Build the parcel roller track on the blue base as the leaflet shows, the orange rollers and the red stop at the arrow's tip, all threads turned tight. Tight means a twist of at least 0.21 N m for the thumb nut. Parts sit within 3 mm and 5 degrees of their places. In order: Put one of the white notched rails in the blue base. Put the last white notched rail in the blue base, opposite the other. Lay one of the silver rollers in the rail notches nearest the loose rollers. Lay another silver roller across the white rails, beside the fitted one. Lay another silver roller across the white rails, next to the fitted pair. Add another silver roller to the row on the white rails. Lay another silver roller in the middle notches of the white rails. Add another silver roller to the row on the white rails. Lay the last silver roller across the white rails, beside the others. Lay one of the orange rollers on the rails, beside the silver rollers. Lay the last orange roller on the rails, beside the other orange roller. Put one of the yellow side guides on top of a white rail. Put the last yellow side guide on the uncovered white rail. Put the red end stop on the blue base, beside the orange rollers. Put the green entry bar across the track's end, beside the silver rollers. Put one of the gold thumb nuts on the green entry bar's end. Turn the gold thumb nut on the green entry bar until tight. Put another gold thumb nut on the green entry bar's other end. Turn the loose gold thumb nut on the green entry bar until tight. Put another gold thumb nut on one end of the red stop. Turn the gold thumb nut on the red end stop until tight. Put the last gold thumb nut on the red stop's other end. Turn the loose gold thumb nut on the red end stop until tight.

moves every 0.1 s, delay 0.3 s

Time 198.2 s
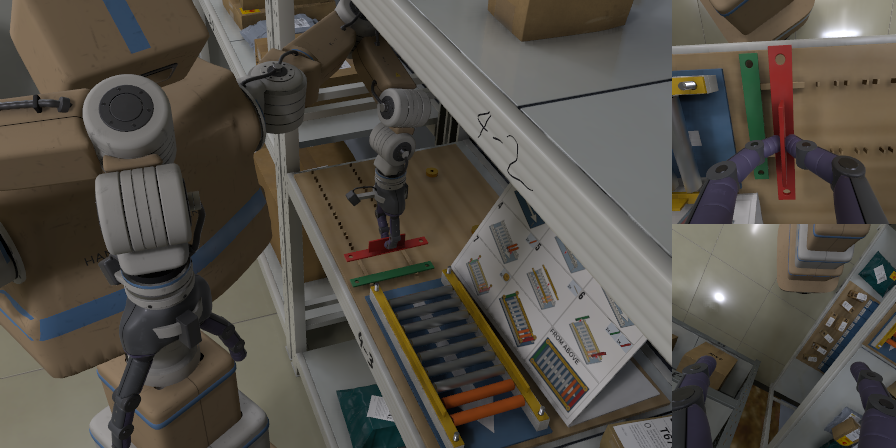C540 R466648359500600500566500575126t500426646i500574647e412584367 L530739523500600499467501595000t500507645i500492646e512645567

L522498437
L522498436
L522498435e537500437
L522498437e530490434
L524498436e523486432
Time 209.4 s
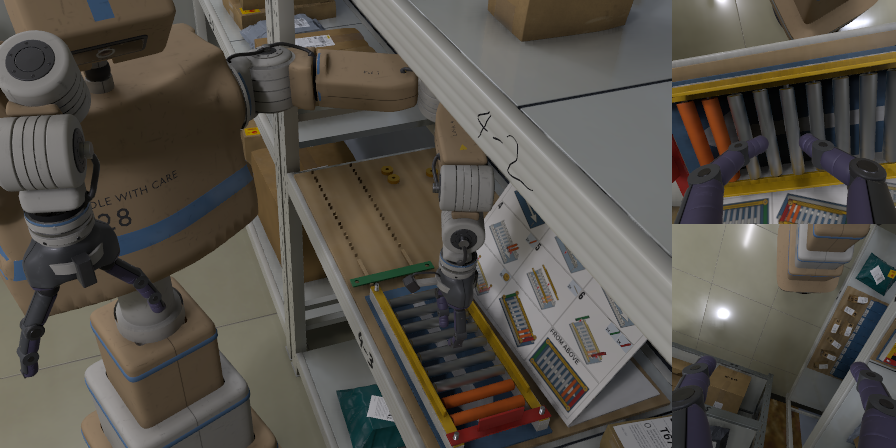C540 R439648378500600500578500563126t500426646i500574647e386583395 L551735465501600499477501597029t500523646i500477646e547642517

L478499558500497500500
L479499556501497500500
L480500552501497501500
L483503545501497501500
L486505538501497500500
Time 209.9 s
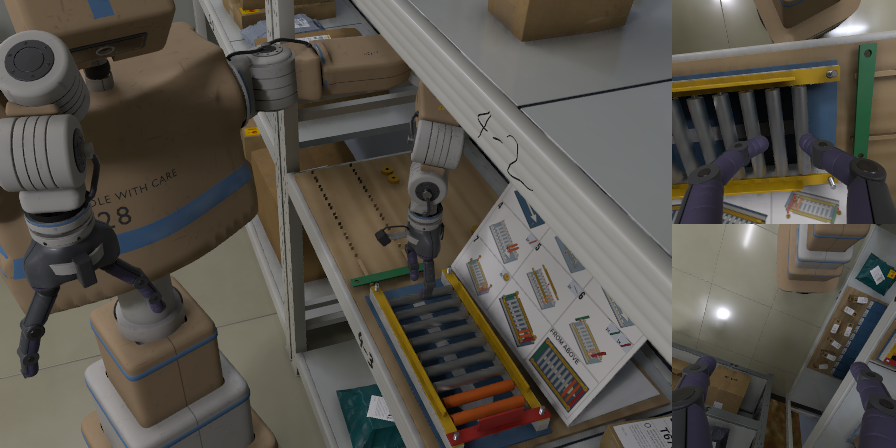C540 R439648378500600500577500563126t500426646i500574647e386584395 L540736495501600499471501596029t500523646i500477646e541645547

L489509528
L492512519
L495511511e495504506
L498507505e498504502
L499503501
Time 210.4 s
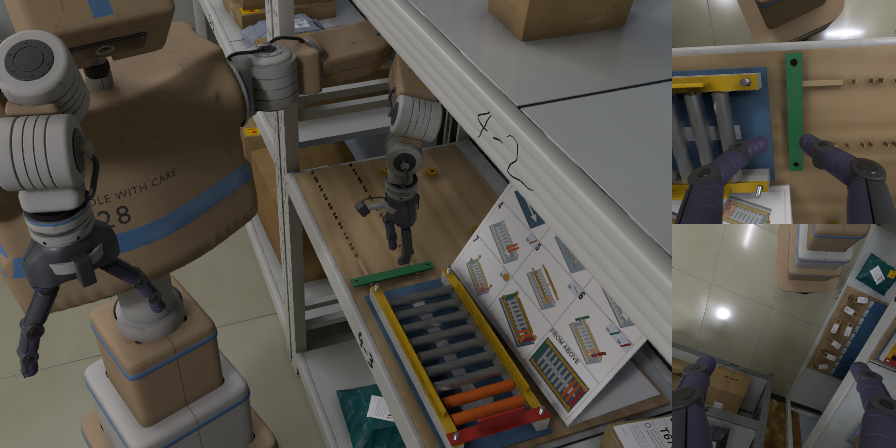C540 R439648378500600500577500563126t500426646i500574647e386584395 L532739516500600500467500594029t500523646i500477646e531647564

hold
hold
hold
L499503500
L499509500
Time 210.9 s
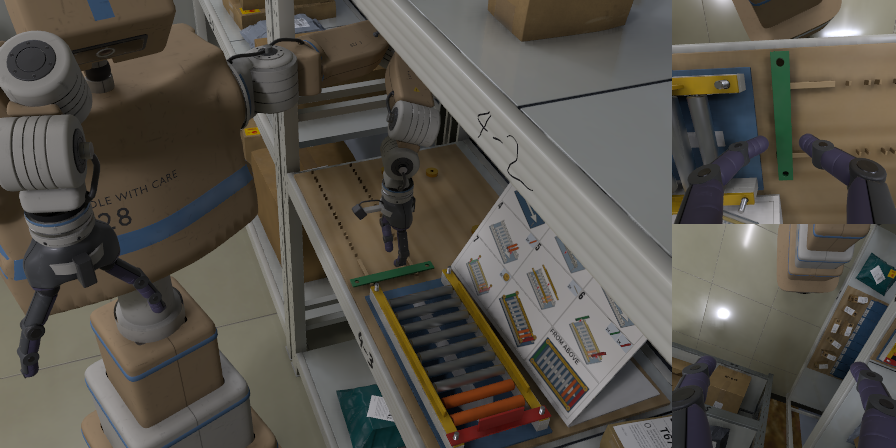C540 R439648378500600500578500563126t500426646i500574647e387584395 L532742517500600500467500594029t500523646i500477646e530648564

L499516500500500501500
L499521500
L499521500
L499517501
L499510501
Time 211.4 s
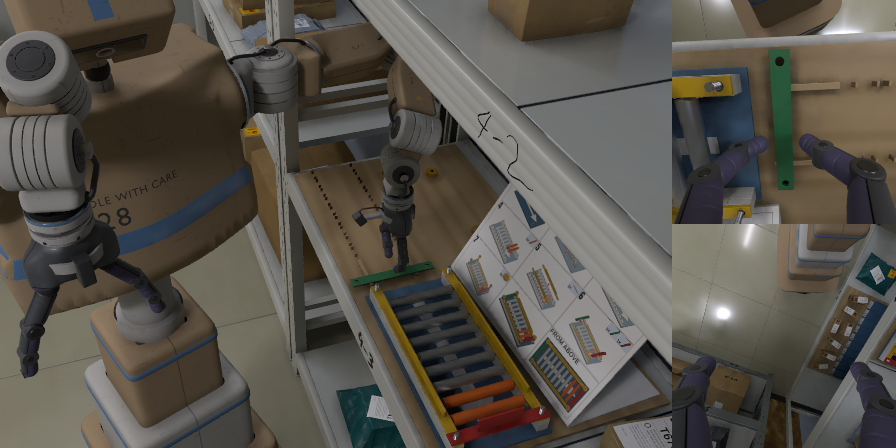C540 R439648378500600500577500563126t500426646i500574647e387584395 L532749517499600500467499594029t500523646i500477646e533649561

L499505500
hold
L498499500
hold
hold
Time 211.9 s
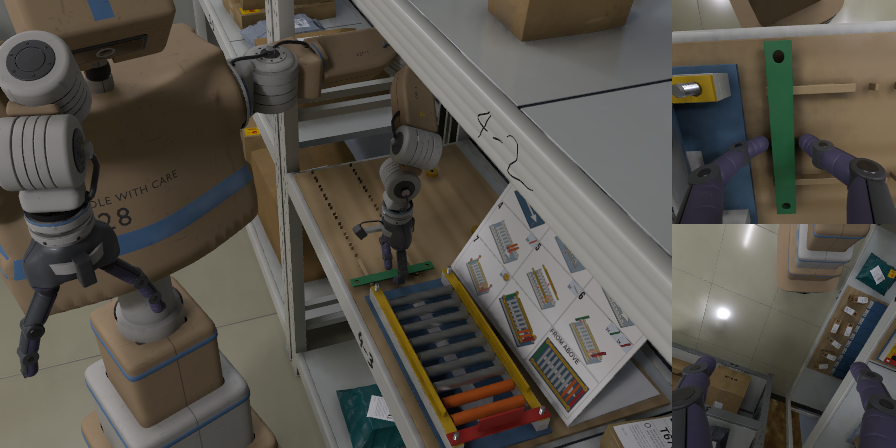C540 R439648378500600500577500563126t500426646i500574647e387584395 L532755517499600500467500595029t500523646i500477646e534650559

Lt500496500i500504500
hold
Lt500496500i500504500
Lt500496500i500504500
Lt500496500i500504500
Lt500499500i500501500
Lt500495498i500508497
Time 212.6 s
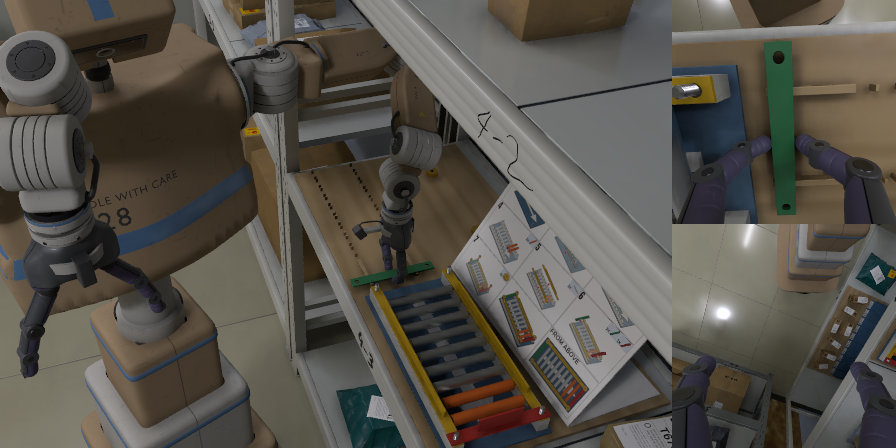C540 R439648378500600500577500563126t500426646i500574647e387584395 L532755517499600500467500595020t500518646i500481646e534650559

Lt500491496i500515494
Lt500488495i500519492
hold
L499498500t500488495
L499493500i500518493
L499487500
L500477499
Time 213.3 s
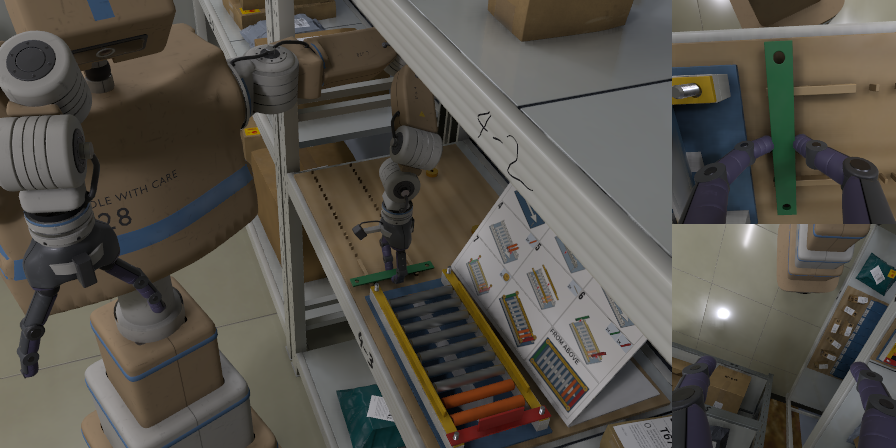C540 R439648378500600500577500563126t500426646i500574647e387584395 L532755517499600500467500595017t500516645i500483646e534650559

L502470496
L510471486
L516479478
L518489476
L516496478
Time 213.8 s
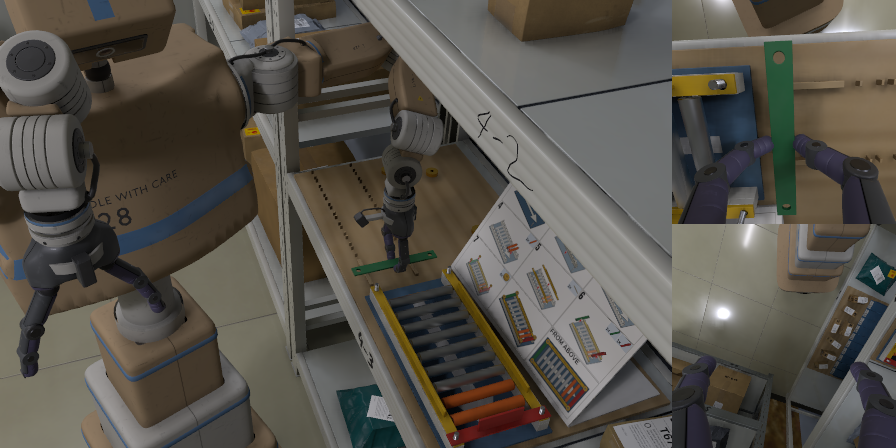C540 R439648379500600500578500563126t500426646i500574647e387584395 L534744515500600500467500595017t500516645i500483646e533648561

L510500486
L505501492
L501500497
hold
hold
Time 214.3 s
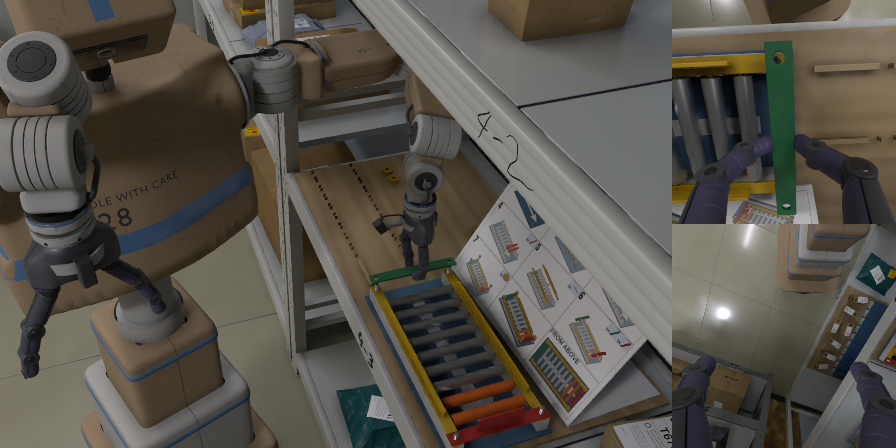C540 R439648378500600500577500563126t500426646i500574647e387584395 L541742506499600500467500595017t500516645i500483646e538648552

hold
L499499500
L499500500
L499501500
L499501500
L498502500
L498504500
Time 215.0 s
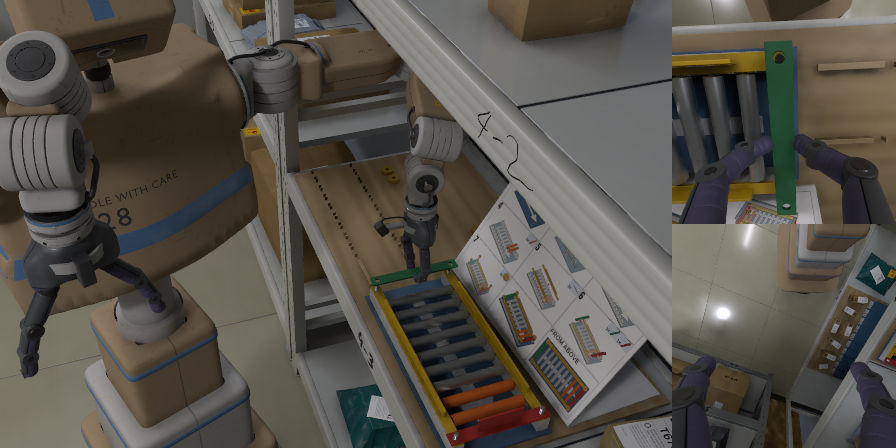C540 R439648378500600500578500563126t500426646i500574647e387584395 L542743505499600500467500595017t500516645i500483646e539648552

L498504500
L499504500
L499504501
L499504501
L498504500
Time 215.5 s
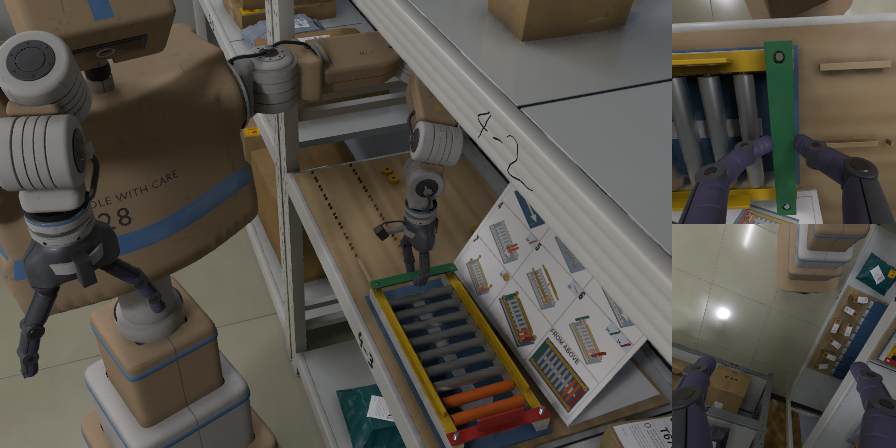C540 R439648378500600500577500563126t500426646i500574647e387584395 L541746505499600500467500594017t500516645i500483646e539649551

L498504500
L499502500
hold
L499498500
hold
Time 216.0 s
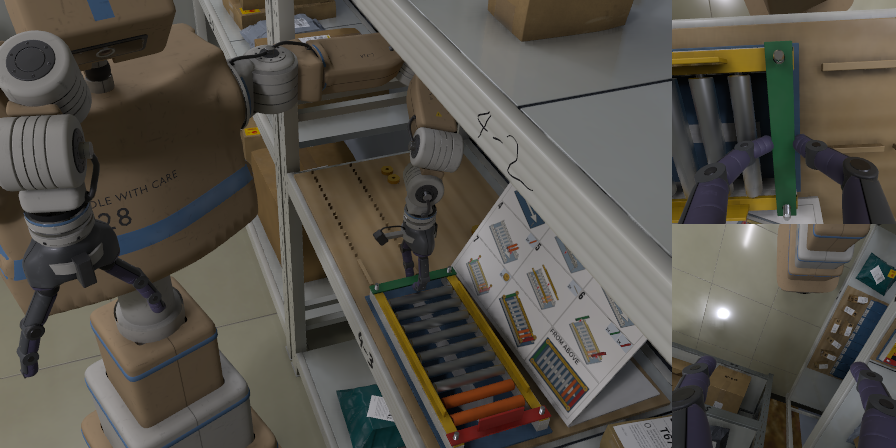C540 R439648378500600500577500563126t500426646i500574647e387584395 L541748505499600500467500595017t500516645i500483646e540649550

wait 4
L498499500
L498499501
hold
L499499501
hold
hold
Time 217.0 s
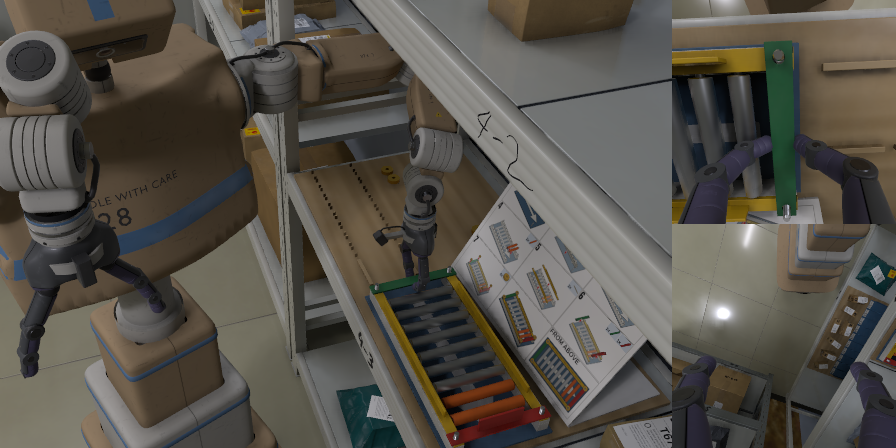C540 R439648378500600500577500563126t500426646i500574647e387584395 L541748505499600500467500595017t500516645i500483646e539649550

hold
Lt500494498i500510497
Lt500501500i500501500
Lt500502500i500498500
Lt500504500i500496500
Lt500509500i500491500
Lt500509500i500491500
Li500494500
Li500495500
L499494499i500496501
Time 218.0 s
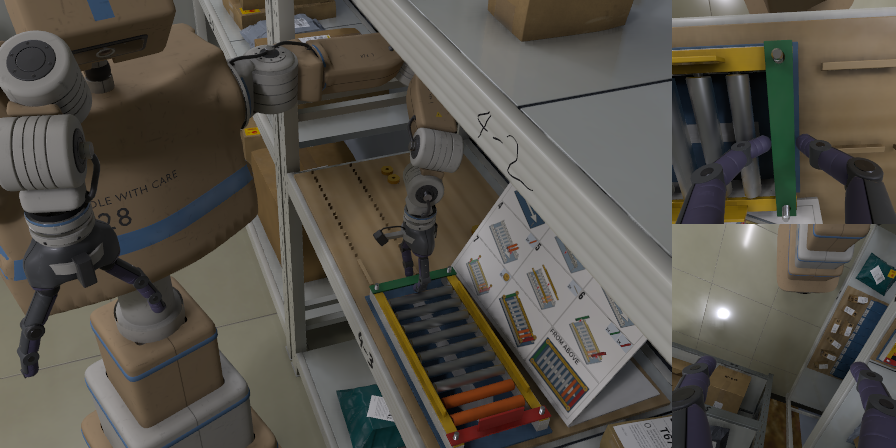C540 R439648378500600500577500563126t500426646i500574647e387584395 L541749506499600500467500595030t500524646i500477646e539650550

L499486499i500495501
L498477505500499500500
L498470513500497500500i500500501
L497472528500493500500t500500501i500501500
L497484545501489500500i500502500
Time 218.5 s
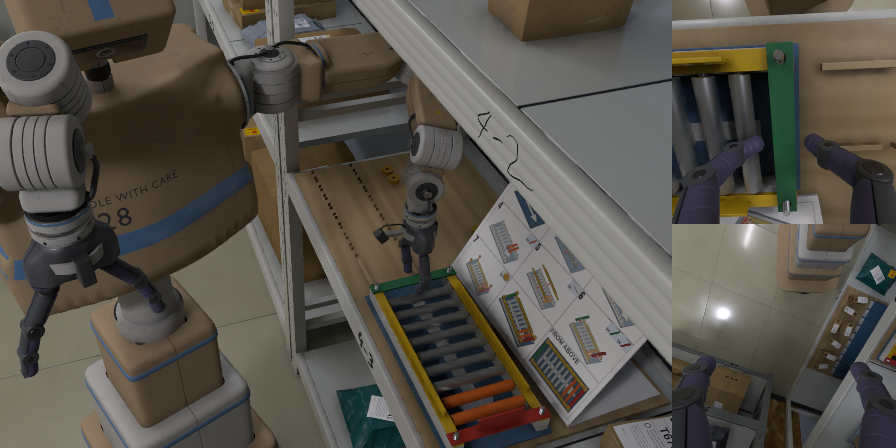C540 R439648378500600500578500563126t500426646i500574647e387584395 L541745505499600500467500594040t500528645i500471647e538648553

L496496557501486500500
Re503501500 L496502561500485500500e459491542
L496503562500485500500
L497503561501484500500
L497505561501483500500
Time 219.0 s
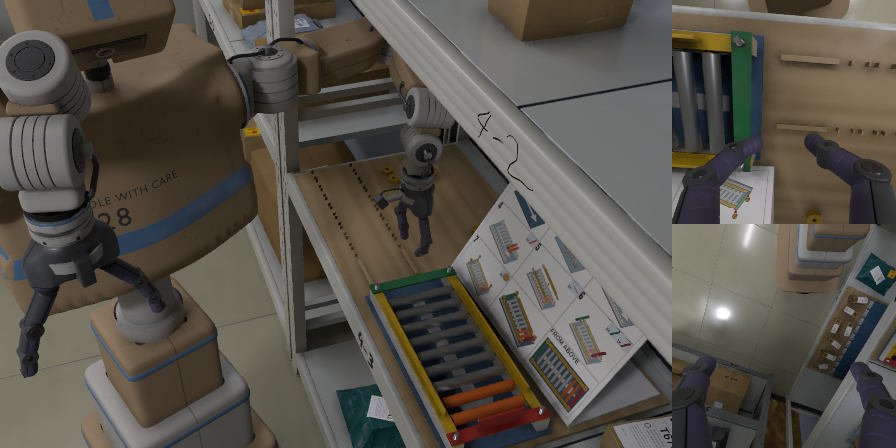C540 R439648379500600500577500563126t500426646i500574647e387584395 L540737526499600499451500587039t500528646i500472647e521646574

L497506561501483499500e464496519
L496506560500484499500e465499516
L496505560500485499500
L496505560501485500500
L496505557501485500500
